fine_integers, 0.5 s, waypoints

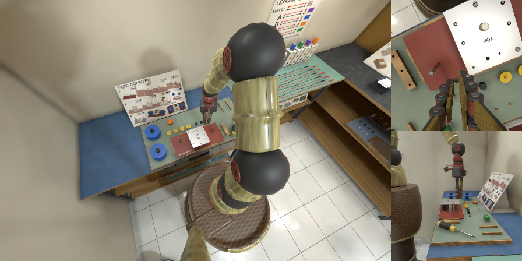R 453 -144 940, 0 0 -100, 46 89 0, 8. Camera 34 159 1728, 43 -23 -87, -47 -88 0
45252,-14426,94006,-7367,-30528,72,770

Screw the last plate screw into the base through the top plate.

46001,-10673,91555,-832,-31418,-15,563
